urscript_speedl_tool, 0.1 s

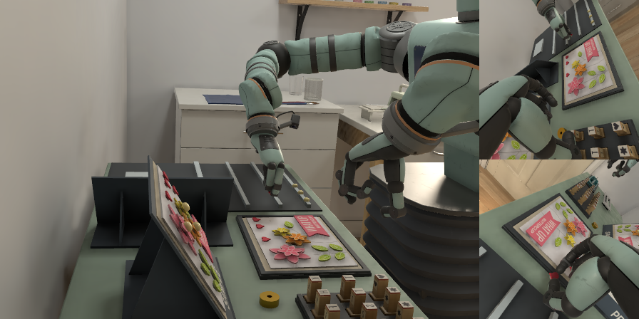R 76 314 922, 0 100 1, 16 1 -99, 4, tips 14 27 91, 15 50 92, 5 38 55. L 169 218 594, 0 100 0, 61 0 -79, 25, tips 13 -13 91, 13 -65 92, 6 -36 63. Base. Camera 1152, 1 26 97, 100 -5 0

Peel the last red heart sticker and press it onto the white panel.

speedl(in_tool([-0.047, 0.163, 0.034, 0.00, 0.00, 0.00]), a=5) # right
rq_move(253) # right
set_thumb([0.000, 0.000, 0.000]) # right
set_index([0.005, 0.018, -0.003]) # right
set_middle([0.000, -0.011, 0.012]) # right
speedl(in_tool([0.000, 0.000, 0.000, 0.00, 0.00, 0.00]), a=5) # left
rq_move(174) # left
set_thumb([0.000, 0.000, 0.000]) # left
set_index([0.000, 0.000, 0.000]) # left
set_middle([0.000, 0.000, 0.000]) # left
set_base([0.000, 0.000, 0.00])
